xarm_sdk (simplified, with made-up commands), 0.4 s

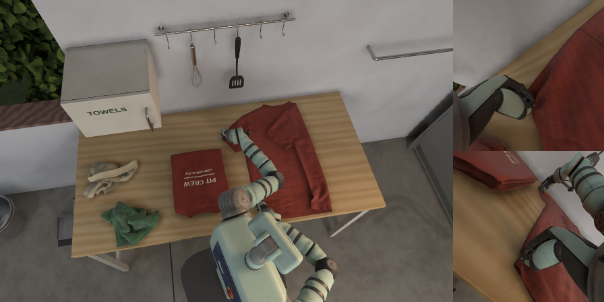R 228 242 812, 0 0 -100, 23 97 0, 0, tips 13 36 102, 16 48 104, 3 49 103. L 232 688 812, 0 0 -100, 31 -95 0, 0, tips 13 -40 100, 19 -48 103, 4 -48 103. Base. Camera -104 -116 2335, 18 43 -89, 92 -38 0
right.set_servo_cartesian([227.9, 242.1, 812.2, -179.9, 0.1, 166.6])
right.set_gripper_position(0)
right.move_thumb(12.6, 36.0, 102.2)
right.move_index(16.2, 48.1, 103.8)
right.move_middle(3.4, 48.6, 103.3)
left.set_servo_cartesian([232.3, 687.9, 811.9, -179.8, 0.2, 18.3])
left.set_gripper_position(0)
left.move_thumb(12.5, -40.4, 100.0)
left.move_index(18.9, -48.0, 103.3)
left.move_middle(4.1, -47.9, 102.7)
base.move(0.0, 0.0, 0.0)

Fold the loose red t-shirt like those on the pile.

right.set_servo_cartesian([228.7, 245.2, 811.7, -179.9, 0.1, 166.6])
right.move_thumb(17.9, 64.1, 85.1)
right.move_index(16.8, 28.1, 93.9)
right.move_middle(4.3, 39.5, 99.3)
left.set_servo_cartesian([232.8, 684.8, 810.8, -179.9, 0.2, 18.3])
left.move_thumb(17.1, -62.8, 86.0)
left.move_index(16.8, -29.3, 94.4)
left.move_middle(4.2, -40.0, 99.7)
base.move(-0.1, 0.0, 0.0)
